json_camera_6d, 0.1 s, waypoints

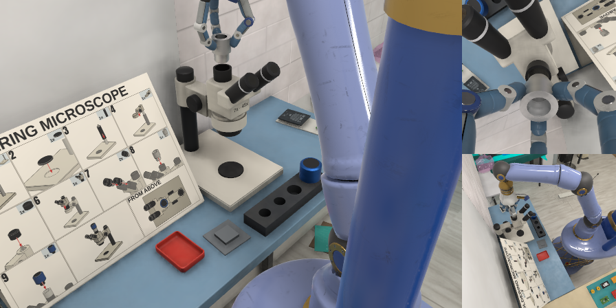R -19 -222 887, 1 80 60, -98 -13 18, 31, tips 0 -24 145, 20 12 145, -20 11 145. Base. Camera 678, -2 -81 -59
{"arm": {"position": [-0.019, -0.222, 0.887], "rotation": [-0.221, 0.585, -0.780, -0.975, -0.128, 0.181], "gripper": 0.031, "thumb": [0.000, -0.024, 0.145], "index": [0.020, 0.012, 0.145], "middle": [-0.020, 0.011, 0.145]}, "base": [0.000, 0.000, 0.000]}

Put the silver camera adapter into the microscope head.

{"arm": {"position": [-0.019, -0.210, 0.897], "rotation": [-0.228, 0.591, -0.773, -0.973, -0.161, 0.165], "gripper": 0.016, "thumb": [0.000, -0.004, 0.135], "index": [-0.007, -0.004, 0.128], "middle": [0.008, -0.004, 0.127]}, "base": [0.000, 0.000, 0.000]}
